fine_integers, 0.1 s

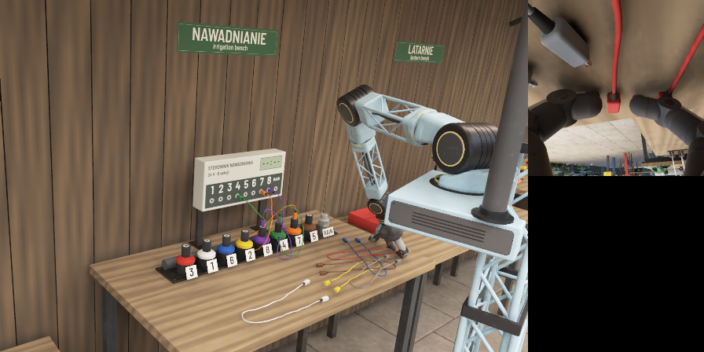R 384 -607 9, -23 -45 -86, 83 -56 7, 26, tips 0 -26 158, 30 125 157, 0 24 160, -30 125 157. Camera -219 1374 868, 53 -80 -28, -82 -57 8
38364,-60653,860,24556,12794,-6072,2616,0,-2579,15769,3035,12507,15667,0,2368,15995,-3034,12492,15651

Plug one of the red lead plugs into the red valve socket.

38411,-60663,833,24555,12796,-6066,2485,0,-2473,15771,3034,12543,15627,0,2253,15986,-3034,12488,15656
